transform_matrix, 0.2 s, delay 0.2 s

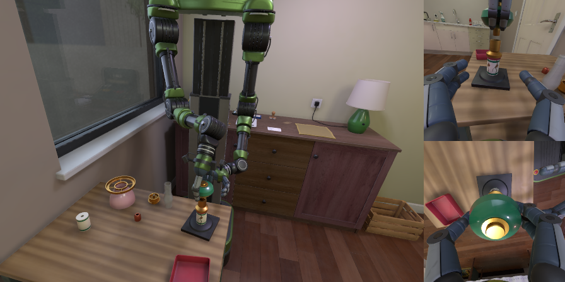R 553 81 936, 0 0 -100, -98 21 0, 64, tips 0 -43 145, 12 38 147, -12 39 147. L 432 105 857, 98 -19 -5, -19 -98 0, 90, tips 0 54 146, 12 -53 147, -12 -52 146. Base. Camera 1175 179 1420, -91 -11 -41, -14 99 6
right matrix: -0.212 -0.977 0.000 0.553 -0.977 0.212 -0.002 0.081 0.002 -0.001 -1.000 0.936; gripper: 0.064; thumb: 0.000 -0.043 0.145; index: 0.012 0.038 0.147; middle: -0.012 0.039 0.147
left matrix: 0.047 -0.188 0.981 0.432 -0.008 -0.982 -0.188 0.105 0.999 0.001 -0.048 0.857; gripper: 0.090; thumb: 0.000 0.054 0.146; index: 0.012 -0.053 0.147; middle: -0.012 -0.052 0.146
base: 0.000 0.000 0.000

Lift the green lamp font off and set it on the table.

right matrix: -0.296 -0.955 -0.004 0.593 -0.955 0.296 0.009 0.019 -0.007 0.006 -1.000 0.935; gripper: 0.049; thumb: 0.000 -0.031 0.144; index: 0.012 0.026 0.145; middle: -0.012 0.027 0.146
left matrix: 0.165 -0.181 0.970 0.481 -0.035 -0.983 -0.178 0.096 0.986 -0.004 -0.168 0.812; gripper: 0.064; thumb: 0.000 0.041 0.146; index: 0.012 -0.042 0.147; middle: -0.012 -0.040 0.146
